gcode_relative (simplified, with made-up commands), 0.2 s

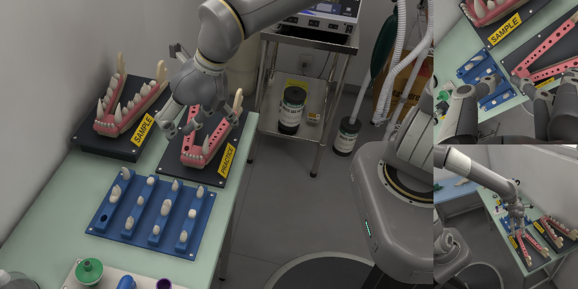R 522 -119 136, 30 -6 -95, -78 -60 -20, 17, tips 0 -21 176, 30 120 161, 0 19 178, -30 124 157. Base. Camera 480 554 746, -4 -72 -70, -100 1 5

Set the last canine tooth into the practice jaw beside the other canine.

G91 G1 X18.8 Y6.3 Z-0.3 A-6.7 B0.4 C19.5 S17.3
M100 (index) 0.0 -0.9 0.8
